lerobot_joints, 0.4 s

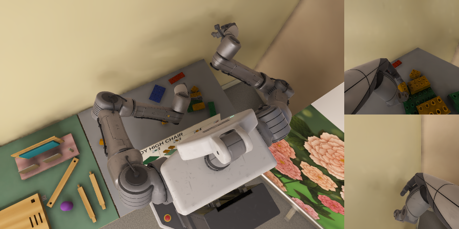R joints 17 45 -21 129 -1 -103 126, 602 -399 303, 67 12 -73, 17 -98 -1, 26, tips 14 21 134, 16 80 135, 7 47 80, -11 43 71. L joints 67 13 -110 103 13 -64 132, 453 -177 44, -11 -30 -95, -98 18 5, 14, tips 15 -29 134, 16 -69 135, 7 -48 68, -11 -46 61. Torso joints 814. Base. Camera 16 186 1335, 28 -18 -94, -45 -89 4
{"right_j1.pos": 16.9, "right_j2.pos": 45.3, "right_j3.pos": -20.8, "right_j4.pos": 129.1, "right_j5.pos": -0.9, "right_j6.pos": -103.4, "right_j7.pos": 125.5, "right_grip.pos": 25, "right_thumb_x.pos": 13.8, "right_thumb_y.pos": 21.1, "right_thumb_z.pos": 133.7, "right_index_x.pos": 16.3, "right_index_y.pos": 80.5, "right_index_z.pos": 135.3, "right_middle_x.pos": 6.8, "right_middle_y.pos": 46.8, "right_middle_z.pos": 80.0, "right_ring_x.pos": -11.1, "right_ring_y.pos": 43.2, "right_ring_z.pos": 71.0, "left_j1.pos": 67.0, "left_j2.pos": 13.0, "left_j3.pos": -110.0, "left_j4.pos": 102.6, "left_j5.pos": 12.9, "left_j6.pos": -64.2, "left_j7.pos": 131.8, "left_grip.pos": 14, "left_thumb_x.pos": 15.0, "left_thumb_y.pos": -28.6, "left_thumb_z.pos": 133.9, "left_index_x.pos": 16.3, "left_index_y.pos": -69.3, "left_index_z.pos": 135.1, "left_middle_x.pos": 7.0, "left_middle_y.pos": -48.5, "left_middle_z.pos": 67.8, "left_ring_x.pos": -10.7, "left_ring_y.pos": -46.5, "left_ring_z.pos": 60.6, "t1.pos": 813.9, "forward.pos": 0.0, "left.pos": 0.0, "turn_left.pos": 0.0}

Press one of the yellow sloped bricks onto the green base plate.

{"right_j1.pos": 16.8, "right_j2.pos": 45.3, "right_j3.pos": -20.7, "right_j4.pos": 129.1, "right_j5.pos": -0.9, "right_j6.pos": -103.3, "right_j7.pos": 125.5, "right_grip.pos": 25, "right_thumb_x.pos": 13.6, "right_thumb_y.pos": 21.3, "right_thumb_z.pos": 133.7, "right_index_x.pos": 16.2, "right_index_y.pos": 80.3, "right_index_z.pos": 135.3, "right_middle_x.pos": 6.8, "right_middle_y.pos": 46.9, "right_middle_z.pos": 80.1, "right_ring_x.pos": -11.1, "right_ring_y.pos": 43.1, "right_ring_z.pos": 71.0, "left_j1.pos": 66.7, "left_j2.pos": 12.9, "left_j3.pos": -110.1, "left_j4.pos": 102.2, "left_j5.pos": 12.6, "left_j6.pos": -64.0, "left_j7.pos": 131.8, "left_grip.pos": 0, "left_thumb_x.pos": 17.0, "left_thumb_y.pos": -66.6, "left_thumb_z.pos": 117.9, "left_index_x.pos": 23.7, "left_index_y.pos": -31.9, "left_index_z.pos": 117.3, "left_middle_x.pos": 6.9, "left_middle_y.pos": -48.2, "left_middle_z.pos": 67.9, "left_ring_x.pos": -10.6, "left_ring_y.pos": -46.5, "left_ring_z.pos": 60.6, "t1.pos": 813.9, "forward.pos": -0.2, "left.pos": 0.0, "turn_left.pos": 0.0}
